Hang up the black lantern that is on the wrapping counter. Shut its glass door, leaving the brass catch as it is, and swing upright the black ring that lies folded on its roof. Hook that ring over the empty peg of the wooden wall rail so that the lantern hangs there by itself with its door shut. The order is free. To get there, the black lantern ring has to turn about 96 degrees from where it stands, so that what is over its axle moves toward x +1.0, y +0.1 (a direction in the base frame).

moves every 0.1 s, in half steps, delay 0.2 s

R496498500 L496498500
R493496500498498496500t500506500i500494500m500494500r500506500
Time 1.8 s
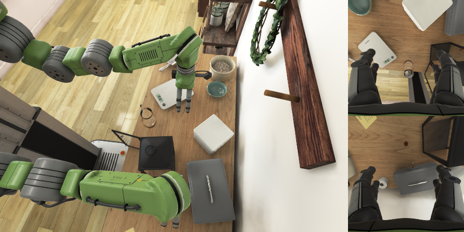C563 R493659251500600500512500599126t518426647i518574647m482574647r482426647e417612260 L505650349500600500488500401126t518574647i518426647m482426647r482574647e430606358

R489492498491492492500t500512500i500489500m500489500r500511500
R481486497484488485500t500511500i500489500m500489500r500511500
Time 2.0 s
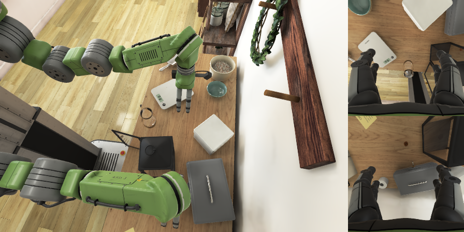C563 R493659250500600500512500599126t518426647i518573647m482573647r482427647e417612260 L505650349500600500488500401126t518574647i518426647m482426647r482574647e430606358

R471476493477484481500t500509499i500490499m500490499r500510499
R461470494476482478500t500506500i500489500m500489500r500511500
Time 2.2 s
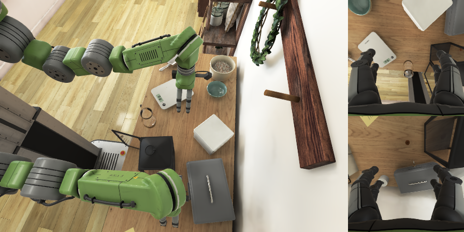C563 R492658250504600496509504600114t518435647i518565647m482565647r482435647e415614261 L505650349500600500488500401126t518574647i518426647m482426647r482574647e430606358

R456464496474480477500t500505500i500489500m500489500r500511500
R452466498473480478500t500505500i500488500m500488500r500512500
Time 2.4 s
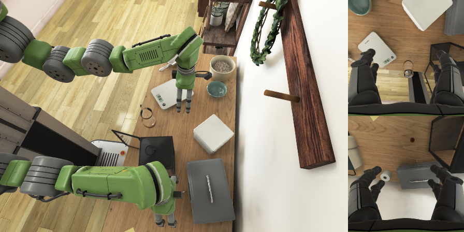C563 R490656249513598488503512599103t518441647i518559647m482559647r482441647e410618263 L505650349500600500488500401126t518574647i518426647m482426647r482574647e430606358

R448468503473480478500t500507500i500489500m500489500r500511500
R450472508475480480500t500508500i500489500m500489500r500511500
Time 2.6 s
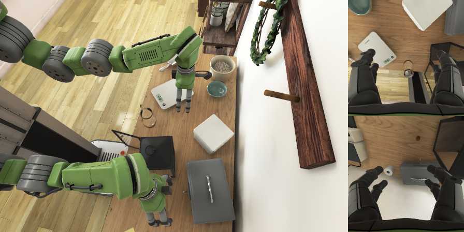C563 R485652248522595480497521598093t518444647i518552647m482552647r482448647e403623265 L505650349500600500488500401126t518574647i518426647m482426647r482574647e430606358

R449474513475480480500t500508500i500490500m500490500r500510500
R447476516473482478500t500509500i500495500m500495500r500505500
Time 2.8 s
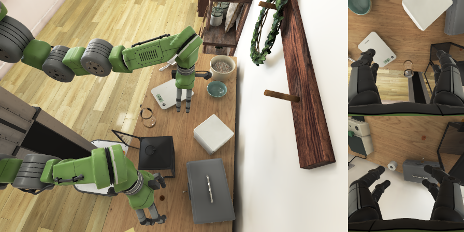C563 R480649249532591474492530595081t518448647i518545647m482545647r482455647e395628267 L505650349500600500488500401126t518574647i518426647m482426647r482574647e430606358

R447480521474482477500t500509500i500496500m500496500r500504500
R446484522474480477500t500509500
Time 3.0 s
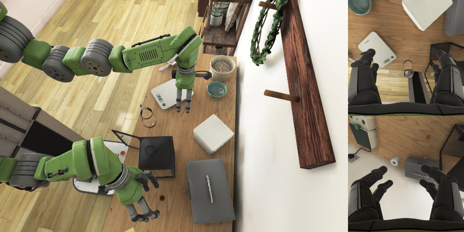C563 R475646250541586468488539591070t518453647i518539647m482539647r482461647e387633269 L505650349500600500488500401126t518574647i518426647m482426647r482574647e430606358

R446486525475480480500t500502500i500491499m500491499r500509499
R449490529475482480500t500511498i500478495m500478495r500522495
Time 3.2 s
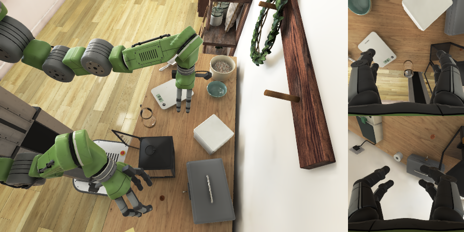C563 R470643252551578464486549586063t518459647i518538647m482538647r482462647e378639270 L505650349500600500488500401126t518574647i518426647m482426647r482574647e430606358

R450494530474482477500t500504499i500496499m500496499r500504499
R451500533474480477500t500501500i500508501m500508501r500492501
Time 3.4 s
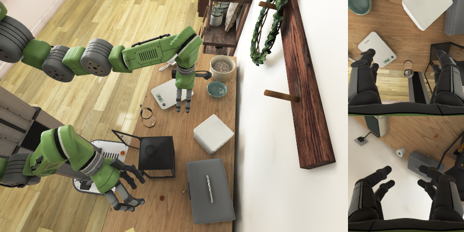C563 R465642255559571461484558580055t518462647i518533646m482533646r482467646e369644271 L505650349500600500488500401126t518574647i518426647m482426647r482574647e430606358

R451502536474480477500t500496501
R455506538476482478500
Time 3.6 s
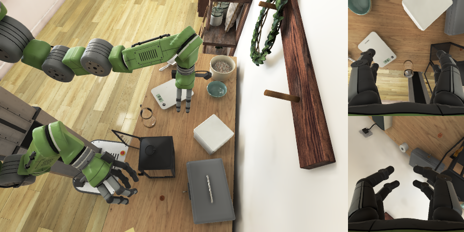C563 R460641258568561459484566573043t518467646i518526645m482526645r482474645e360649272 L505650349500600500488500401126t518574647i518426647m482426647r482574647e430606358

R458510537476482478500
R460514536474480477500
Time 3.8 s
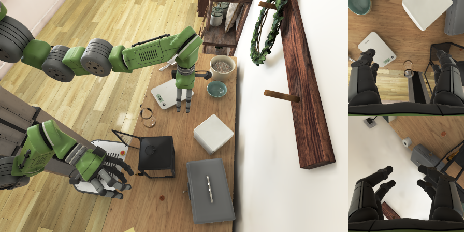C563 R455641262576551459485574566055t518464646i518535646m482535646r482465646e350653270 L505650349500600500488500401126t518574647i518426647m482426647r482574647e430606358

R461520539474480477500
R467526538474480477500
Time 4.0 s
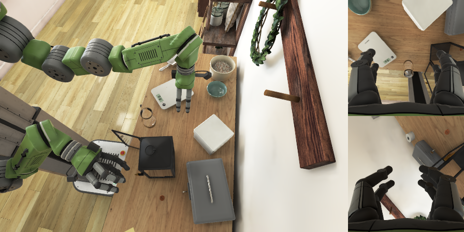C563 R451642266582542461487580558057t518464647i518536646m482536646r482464646e341656268 L505650349500600500488500401126t518574647i518426647m482426647r482574647e430606358

R473532540474480477500
R478538538474480477500
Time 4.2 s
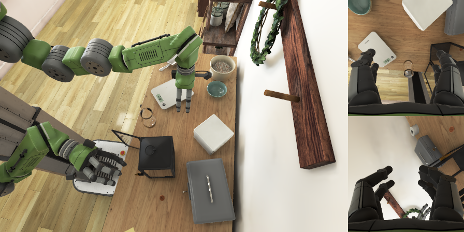C563 R448644270588531463490586549057t518464647i518536646m482536646r482464646e333659263 L505650349500600500488500401126t518574647i518426647m482426647r482574647e430606358

R481542538476480475500
R486544534476480475500
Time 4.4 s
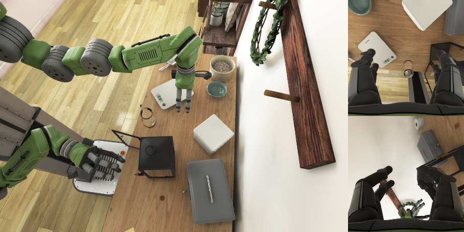C563 R445647274592520468494591540057t518464647i518536646m482536646r482464646e326660258 L505650349500600500488500401126t518574647i518426647m482426647r482574647e430606358

R492546531474480477500
R497548527476480478500
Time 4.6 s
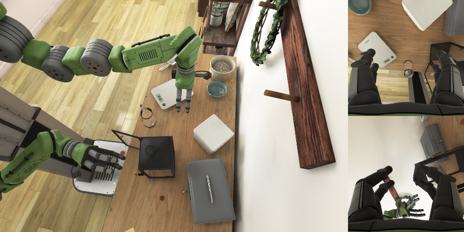C563 R444651278596509473500595532057t518464647i518536646m482536646r482464646e322661254 L505650349500600500488500401126t518574647i518426647m482426647r482574647e430606358

R499546523476480478500
R501540517474480477500
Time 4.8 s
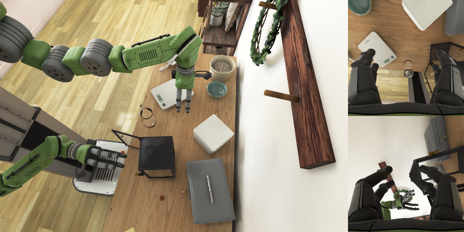C563 R443656281598499480506597523057t518464647i518536646m482536646r482464646e319662251 L505650349500600500488500401126t518574647i518426647m482426647r482574647e430606358

R501532513476480475500
R502524508478482479500
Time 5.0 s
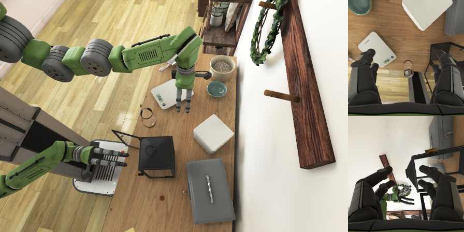C563 R444660284599489487513598515057t518464647i518536646m482536646r482464646e317664251 L505650349500600500488500401126t518574647i518426647m482426647r482574647e430606358

R501516506482484484500
R501508503489490491500
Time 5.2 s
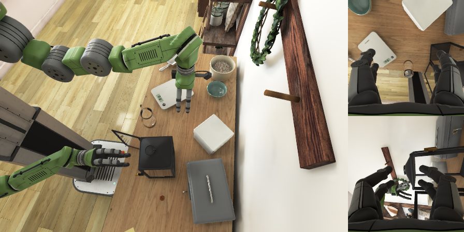C563 R444664285598480496520598507057t518464647i518536646m482536646r482464646e315666253 L505650349500600500488500401126t518574647i518426647m482426647r482574647e430606358

R499502502496496495500
hold
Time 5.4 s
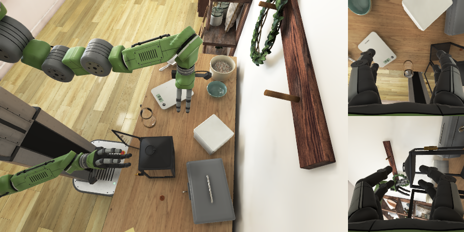C563 R444665286597475502525597502057t518464647i518536646m482536646r482464646e313667255 L505650349500600500488500401126t518574647i518426647m482426647r482574647e430606358

hold
hold
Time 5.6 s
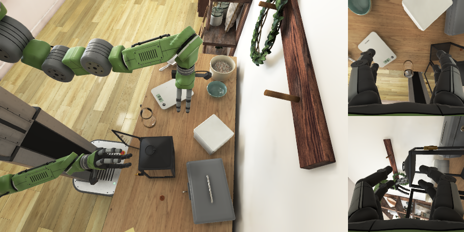C563 R444665286597474503526597502057t518464647i518536646m482536646r482464646e313668256 L505650349500600500488500401126t518574647i518426647m482426647r482574647e430606358

hold
R497498501
R494496501
hold
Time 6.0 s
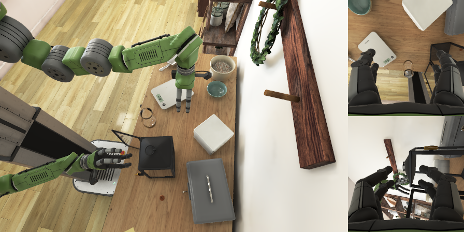C563 R444665286597474503526597502057t518464647i518536646m482536646r482464646e313668256 L505650349500600500488500401126t518574647i518426647m482426647r482574647e430606358

hold
Rt500502500i500498500m500498500r500502500
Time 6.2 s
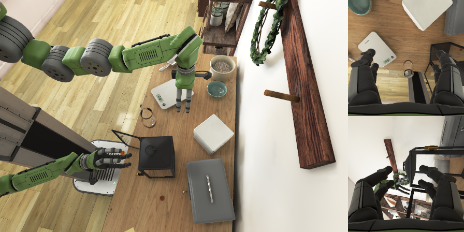C563 R444665286597474503526597502057t518464647i518536646m482536646r482464646e313668256 L505650349500600500488500401126t518574647i518426647m482426647r482574647e430606358

Rt500507500i500493500m500493500r500507500
hold
hold
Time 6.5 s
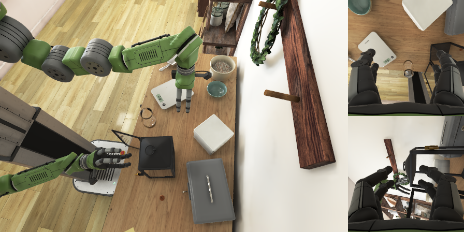C563 R444665286597474503526597502056t518464647i518536646m482536646r482464646e313668256 L505650349500600500488500401126t518574647i518426647m482426647r482574647e430606358

hold
hold
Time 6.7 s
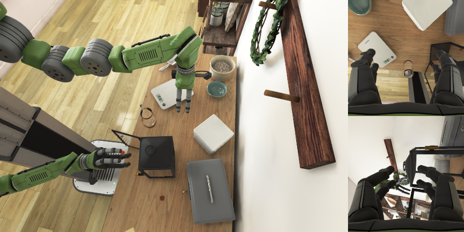C563 R444665286597474503526597502047t518469647i518532647m482532647r482468647e313668256 L505650349500600500488500401126t518574647i518426647m482426647r482574647e430606358

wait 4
R515506502
R532514501
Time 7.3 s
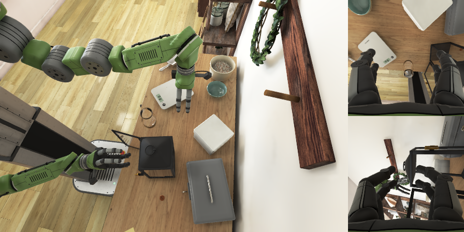C563 R444665286597474503526597502043t518470647i518530647m482530647r482470647e313668256 L505650349500600500488500401126t518574647i518426647m482426647r482574647e430606358

R546512503
R550506503
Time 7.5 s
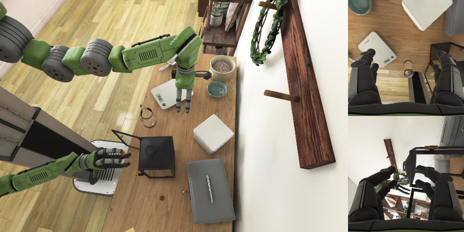C563 R445665286596474503526597502043t518470647i518530647m482530647r482470647e314668257 L505650349500600500488500401126t518574647i518426647m482426647r482574647e430606358

R553502503
R551502502
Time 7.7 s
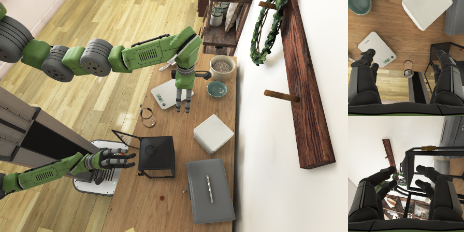C563 R450667286596474503526596502043t518470647i518530647m482530647r482470647e318670259 L505650349500600500488500401126t518574647i518426647m482426647r482574647e430606358

R542500501
R533496500
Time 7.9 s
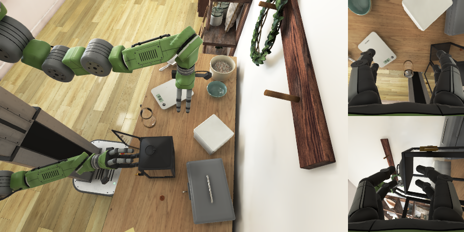C563 R456667287596474503526596502043t518471647i518530647m482530647r482470647e323672262 L505650349500600500488500401126t518574647i518426647m482426647r482574647e430606358

R526492500
R521490501
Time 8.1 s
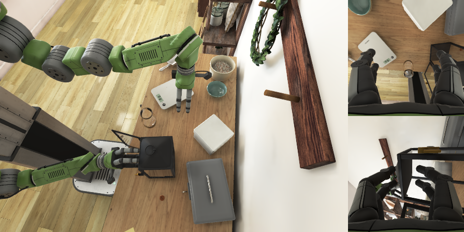C563 R461667287596474503526596502043t518471647i518530647m482530647r482470647e327673264 L505650349500600500488500401126t518574647i518426647m482426647r482574647e430606358

R513486501
R507484500
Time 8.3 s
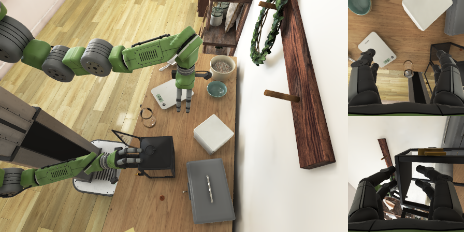C563 R464667287596474503526596502043t518471647i518530647m482530647r482470647e330674265 L505650349500600500488500401126t518574647i518426647m482426647r482574647e430606358

R507480500
R508478503
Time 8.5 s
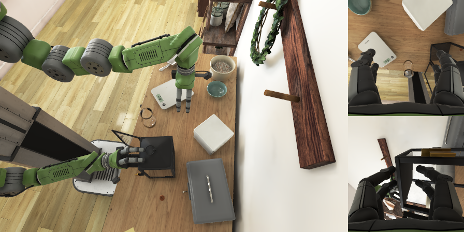C563 R466666287596474503526596502043t518471647i518530647m482530647r482470647e331674265 L505650349500600500488500401126t518574647i518426647m482426647r482574647e430606358

R510482511
R510488518
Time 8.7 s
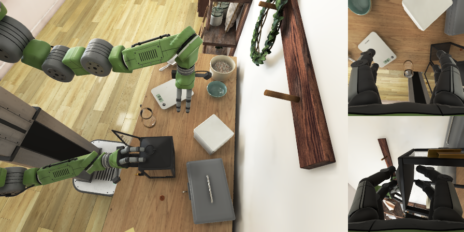C563 R467664287596474503526597502043t518471647i518530647m482530647r482470646e332674265 L505650349500600500488500401126t518574647i518426647m482426647r482574647e430606358

R512492519
R509492515
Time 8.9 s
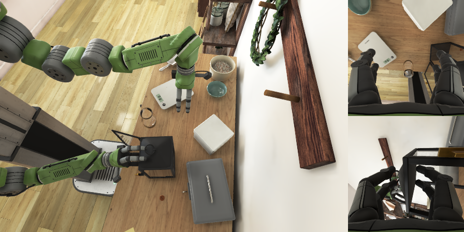C563 R468662288596474503526597502043t518471647i518530647m482530647r482470646e333673266 L505650349500600500488500401126t518574647i518426647m482426647r482574647e430606358

R505488510499498502500
R501482506500498504500
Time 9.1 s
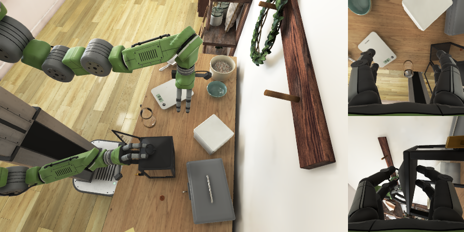C563 R470661290596474503526597502043t518471647i518530647m482530647r482470646e335673266 L505650349500600500488500401126t518574647i518426647m482426647r482574647e430606358

R499480502
R497476501501500503500i500498500m500497500
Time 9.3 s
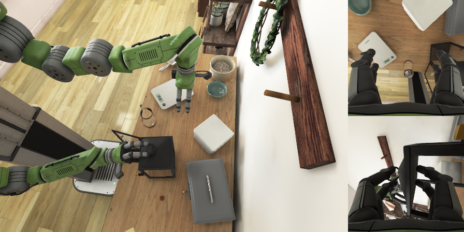C563 R471660291597474503526597502043t518471647i518530647m482530647r482470646e336673266 L505650349500600500488500401126t518574647i518426647m482426647r482574647e430606358

Ri500494500m500493500
R497488501i500491499m500488499
